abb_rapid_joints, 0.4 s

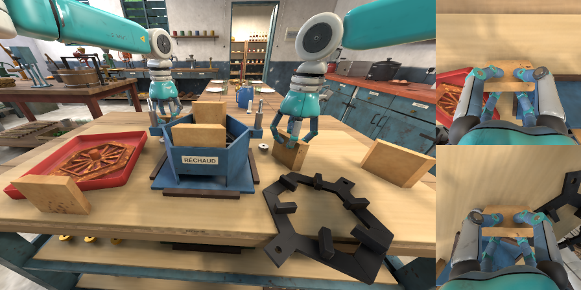R joints 77 37 -79 82 85 -80 -106, 508 -142 80, 0 0 -100, -97 24 0, 26, tips 0 -20 121, 20 0 121, 0 19 120, -18 0 120. L joints 78 28 -74 41 -94 82 -15, 615 223 80, 0 1 -100, 74 -67 -1, 25, tips 0 20 121, 20 0 121, 0 -19 121, -18 0 121. Torso joints 503. Base. Head 6 32. Camera 166 9 269, 85 8 -52, 10 -100 0
T_ROB_R: MoveAbsJ [77.4,37.0,-78.8,81.6,85.2,-79.7,-106.2], vmax, fine, tool0;
T_ROB_R: g_MoveTo 25.8;
T_ROB_R: Set_thumb [0.0,-20.4,120.6];
T_ROB_R: Set_index [19.7,0.0,120.8];
T_ROB_R: Set_middle [0.0,18.7,120.4];
T_ROB_R: Set_ring [-17.8,0.0,120.2];
T_ROB_L: MoveAbsJ [78.1,28.3,-73.7,41.0,-93.6,81.8,-14.7], vmax, fine, tool0;
T_ROB_L: g_MoveTo 25.3;
T_ROB_L: Set_thumb [0.0,20.2,120.8];
T_ROB_L: Set_index [19.6,0.0,121.2];
T_ROB_L: Set_middle [0.0,-18.6,121.1];
T_ROB_L: Set_ring [-17.9,0.0,120.7];
Set_torso [503.1];
Set_base [0.0,0.0,0.0];
Set_head [5.7,31.6];

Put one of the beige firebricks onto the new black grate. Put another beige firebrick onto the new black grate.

T_ROB_R: MoveAbsJ [78.1,37.6,-78.3,82.3,85.8,-80.6,-106.0], vmax, fine, tool0;
T_ROB_R: g_MoveTo 11.0;
T_ROB_R: Set_thumb [0.0,-4.3,111.6];
T_ROB_R: Set_index [-6.8,0.0,104.2];
T_ROB_R: Set_middle [0.0,-6.3,105.0];
T_ROB_R: Set_ring [6.2,0.0,105.2];
T_ROB_L: MoveAbsJ [78.8,29.1,-73.6,42.4,-93.4,82.7,-14.0], vmax, fine, tool0;
T_ROB_L: g_MoveTo 10.3;
T_ROB_L: Set_thumb [0.0,1.3,110.0];
T_ROB_L: Set_index [-10.0,0.0,102.0];
T_ROB_L: Set_middle [0.0,9.8,102.7];
T_ROB_L: Set_ring [8.2,0.0,103.2];
Set_base [0.1,0.0,0.0];
